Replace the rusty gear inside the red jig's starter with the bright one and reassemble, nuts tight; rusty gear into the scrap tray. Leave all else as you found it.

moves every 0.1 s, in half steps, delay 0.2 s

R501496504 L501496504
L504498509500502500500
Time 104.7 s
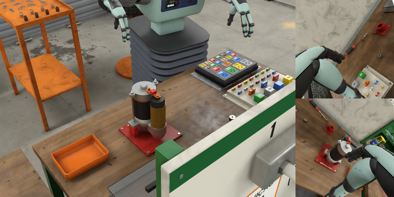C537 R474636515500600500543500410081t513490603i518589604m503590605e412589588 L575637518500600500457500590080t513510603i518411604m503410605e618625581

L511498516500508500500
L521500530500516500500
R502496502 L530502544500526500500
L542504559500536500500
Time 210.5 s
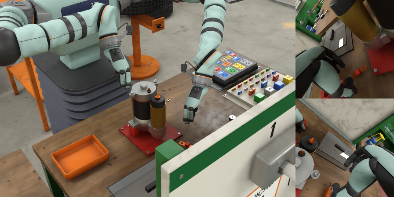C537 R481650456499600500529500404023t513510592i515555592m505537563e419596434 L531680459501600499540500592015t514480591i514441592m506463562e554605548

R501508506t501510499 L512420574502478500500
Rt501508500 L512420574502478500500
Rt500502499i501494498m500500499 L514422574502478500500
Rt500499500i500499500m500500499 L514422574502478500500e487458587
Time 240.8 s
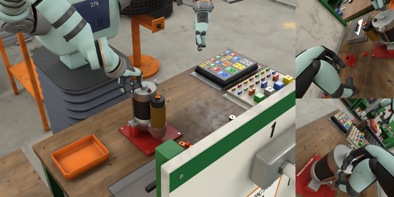C537 R485660460501600500571499571000t514528591i518543590m505538553e420566449 L539642495500600500502500600015t514480591i514441592m506463562e551583590

R502498500500462500500t500503498i499504502m500499504
R504498503500490500500t499497500i498509503m500498507
Rt499496501i498512504m500500506
Rt499496501i498512503m500500505
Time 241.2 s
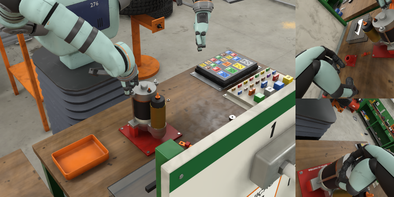C537 R484660459500600501531499595000t515530590i517541588m505537555e421574444 L539642495500600500502500600015t514480591i514441592m506463562e551583590

Rt499496501m500500504
Rt500498500i500502500m500500503
Rt500499500i500499500
R496496501500524500500t500501500e481502490
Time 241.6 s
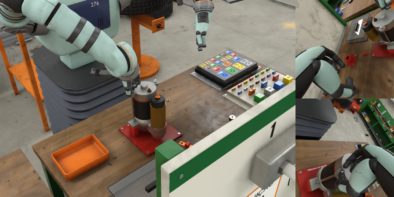C537 R485660460500600501531499595007t514526591i515554592m505536562e422574444 L540643495500600500502500600015t514480591i514441592m506463562e551584590

R496498499500566500500
R494498497500594500500
R494496499500604500500
R496496501500604500500
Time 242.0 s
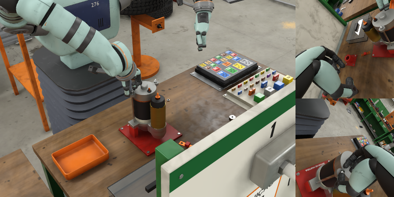C537 R485661459500600500560500580006t514526591i515553592m505537562e415570444 L539642495500600500502500600015t514480591i514441592m506463562e551584590

R500496502500604500500
R500496500498604500500
R498498498498606500500
R498498500498604500500
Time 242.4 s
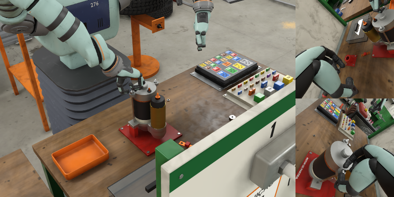C537 R484660459500600501599500514006t514526591i515553592m505537562e415560453 L539642496500600500502500600015t514480591i514441592m506463562e551584590

R500496500498604500500e557482556
R500496500498604500500e552500536
R498498502500604500500e549516520
R498500502500604502500e556518529
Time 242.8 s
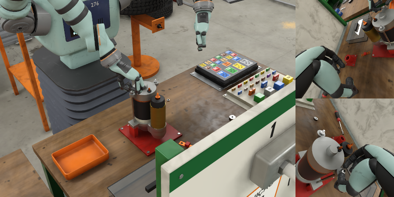C537 R485660459501600501579500439006t514526591i515553592m505537562e425556464 L539642496500600500502500600015t514480591i514441592m506463562e551583590

R498500502500604502500
R501498504500604500500
R503496507500604500500
R501496504500582500500t500503500i500495500
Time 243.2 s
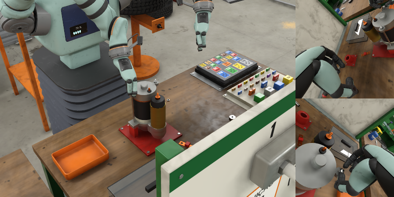C537 R484660458500600500512500401006t514526591i515553592m505537562e437558474 L539642495500600500502500600015t514480591i514441592m506463562e551584590

R500498502500542500500
R496500497i500495500
Rt500503500
R496498501500500500500t500499500i500499500
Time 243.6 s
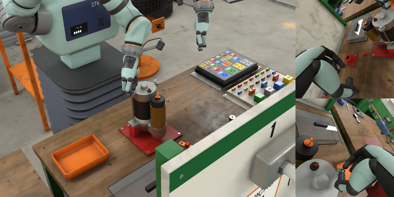C537 R484660459500600500464500407002t514528591i515549592m505537562e443561480 L540642496500600500502500600015t514480591i514441592m506463562e551583590

R498498502t500502498i500497498m500500499
Rt501503498i501496498m500500497
R498498500500476500500e489498484
R498496500500434498500t501505498i501495498m500500497
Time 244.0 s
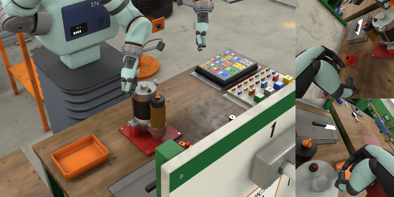C537 R484660459500600500464500407001t515528591i515548592m505537562e443561480 L539642496500600500502500600015t514480591i514441592m506463562e551583590

R498498500500404498500i501494497m500500497
R498498500500396500500t500507497i501494497
R498498502500394500500i501493496m500500497
R498498502500394500500t500508496
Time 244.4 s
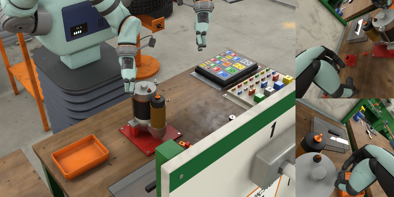C537 R484660459500600500515500401001t515528591i516547592m506537558e434558470 L539642496500600500502500600015t514480591i514441592m506463562e551584590

R498498502502394500500i502492496m500500497
R498498500502394498500
R498498500500394498500
R498498502498394498500m500501498
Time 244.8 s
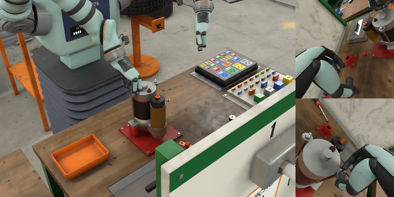C537 R485660459499600501582501442001t515529591i516547592m506537555e417563451 L539642495500600500502500600015t514480591i514441592m506463562e551584590

R500498502500394498500
R500498500500394498500e544476539
R500496500498394498500e548498523
R500496502500394500500e534528490
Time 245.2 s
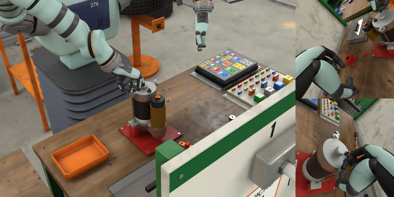C537 R485660459501600501598499518001t515529590i518546592m506538553e415561452 L539642495500600500502500600015t514480591i514441592m506463562e551584590

R500498502500396502500e521554463
R498498500498396502500e519570453
R498498498498418500500t501505498i500497498e517562463
R498500498500462500500t499500500i500499500
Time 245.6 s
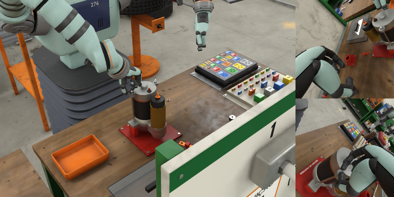C537 R485660460500600501556499583001t515528591i518545592m506538553e420570446 L539642495500600500502500600015t514480591i514441592m506463562e551584590

R500498500500490500500t499498500i500501500
Rt499497500
Rt500496500i500503500
R498498500t500496500i499507500m500499504
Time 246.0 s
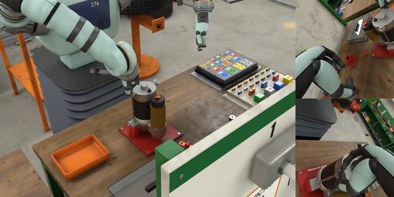C537 R485660460500600500531500595002t514528591i518546592m506538553e422574444 L539642496500600500502500600015t514480591i514441592m506463562e551584590

Rt501499500m500498506
Ri498505500m500498506
R496498499500524500500t500501500m500500505
R496498499500566500500i498501500m500501504
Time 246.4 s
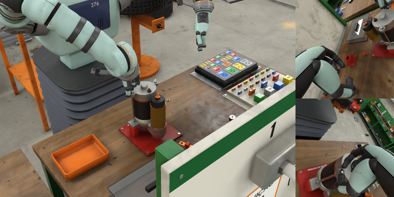C537 R485660460500600500531500595007t515524591i517552592m506536557e422574444 L539642495500600500502500600015t514480591i514441592m506463562e551584590

R496496499500594500500
R494496499500604500500
R496496499500606500500
R498496500498604500500
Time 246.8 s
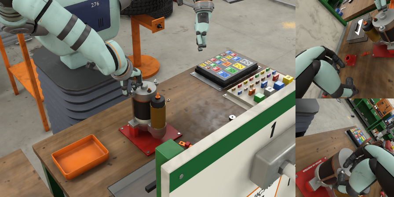C537 R485660459500600501574500567008t514525591i515554592m506537562e414567446 L539642495500600500502500600015t514480591i514441592m506463562e551584590

R500496500498604500500
R500498500498604500500
R498498500498604500500
R498496502498604498500e549488544
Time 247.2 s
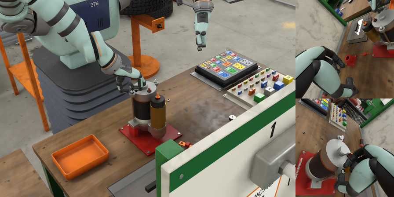C537 R484660459500600501600500493008t514525591i515554592m506537562e417558455 L539642496500600500502500600015t514480591i514441592m506463562e551584590

R500496502498604500500e548506525
R498498502500604500500e552518516
R498500502500604500500e562512540
R499500504500604502500
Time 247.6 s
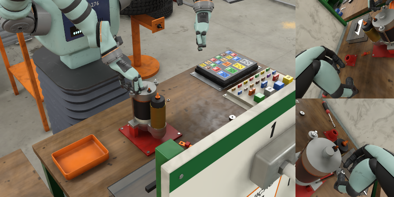C537 R484660459500600500565500424008t514525591i515554592m506537562e426558462 L539642496500600500502500600015t514480591i514441592m506463562e551583590

R501498504500604502500
R501496504500604500500
R501496504500582500500t500505500i500495500
R500498502500540500500
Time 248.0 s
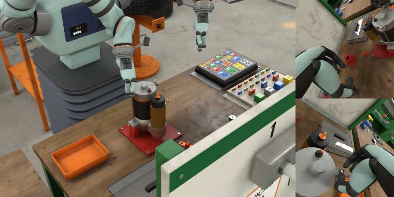C537 R484660459500600500492500400008t514525591i515554592m506537562e440559477 L539642496500600500502500600015t514480591i514441592m506463562e551584590

R496498497500512500500i501495500
Ri501494500
Rt500497500i501494500
Ri500495499
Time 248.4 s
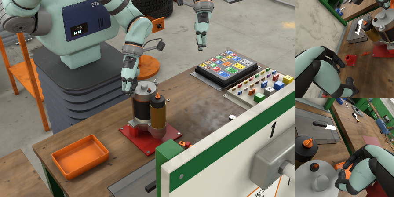C537 R484660459500600500464500407002t514529591i515549592m506537562e443561479 L539642495500600500502500600015t514480591i514441592m506463562e551584590

Rt500500499i500498498
R500500502500476498500t501505498i501496497m500500499e491498484
R500498502500434498500t501508496i501493495m500500497
R498498502500404500500
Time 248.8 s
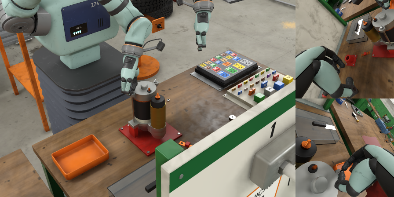C537 R484660459500600500470500404001t514528590i516546592m506537562e442560478 L539642495500600500502500600015t514480591i514441592m506463562e551584590

R498498502500396500500t501508496i502491495m500500497e442494430
R498498502500394500500m500500497
R498498502500394498500
R497498504502394498500m500500497
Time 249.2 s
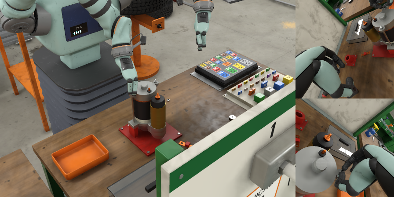C537 R485660459500600500544500410001t515528590i517546592m506537558e430559464 L539642496500600500502500600015t514480591i514441592m506463562e551584590

R497498504500394500500
R498498502500394500500e435524447
R498498502500394500500t501508496m500500498
R498498502500394498500
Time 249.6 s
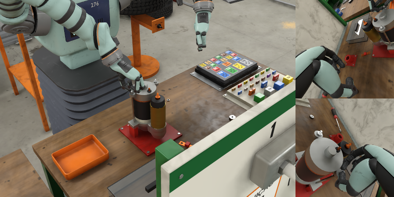C537 R485660459500600500595501468001t514528590i518546592m506537555e413564448 L539642495500600500502500600015t514480591i514441592m506463562e551584590

R500498502500394498500e543476541
R500496502498394498500t502508496m500501498
R498498502500394500500e536526493
R498498502500394500500e521552463
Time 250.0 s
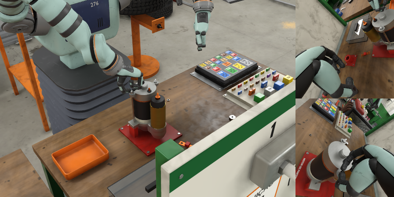C537 R485660460501600500589499546001t514528591i518545592m506537553e418561453 L539642496500600500502500600015t514480591i514441592m506463562e551584590

R496498501498394500500e517568452
R496498497498418500500t501505498i499497498e515560462
R498498498500462502500t499500500i500499500
R498498498500490500500t499498500i501500500
